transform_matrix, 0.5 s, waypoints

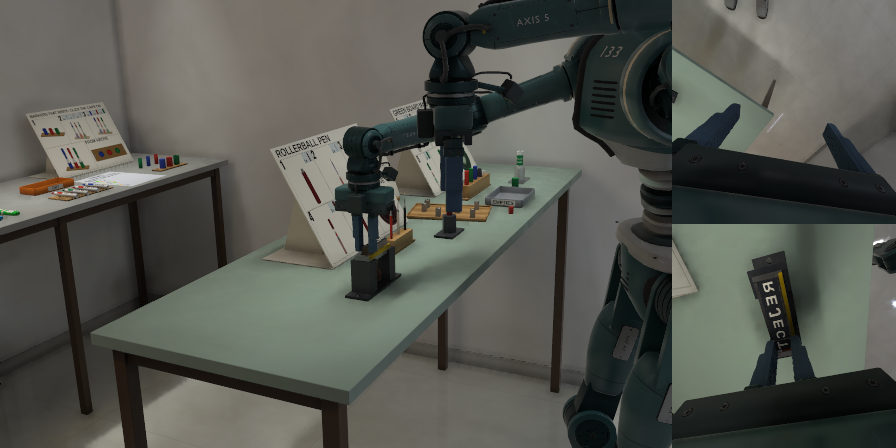R 558 -21 98, -1 0 -100, -91 40 1, 19. L 419 407 306, 0 0 -100, 0 100 0, 110. Base. Camera 487 1412 543, 9 -96 -27, -100 -8 -4
right matrix: -0.404 -0.915 -0.005 0.558 -0.915 0.404 0.003 -0.021 0.000 0.006 -1.000 0.098; gripper: 0.019
left matrix: -1.000 -0.001 0.001 0.419 -0.001 1.000 0.000 0.407 -0.001 0.000 -1.000 0.306; gripper: 0.110
base: 0.000 0.000 0.000

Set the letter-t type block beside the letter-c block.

right matrix: -0.404 -0.915 -0.005 0.558 -0.915 0.404 0.003 -0.023 -0.001 0.006 -1.000 0.096; gripper: 0.000
left matrix: -1.000 -0.001 0.000 0.419 -0.001 1.000 0.000 0.407 0.000 0.000 -1.000 0.306
